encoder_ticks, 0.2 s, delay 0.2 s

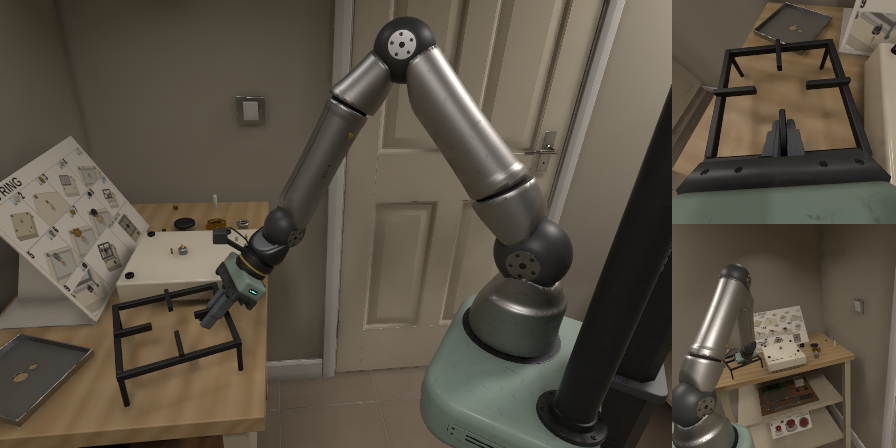R joints 6 37 26 123 123 17 15, 531 244 56, 38 58 -72, 83 -56 0, 8. Torso joints 550. Base. Camera 25 686 582, 43 -78 -45, -87 -50 4
2120,2471,2345,3444,3443,2245,2215,8,550,0,0,2048

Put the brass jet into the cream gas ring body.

2166,2424,2408,3448,3376,2192,2287,0,550,0,0,2048
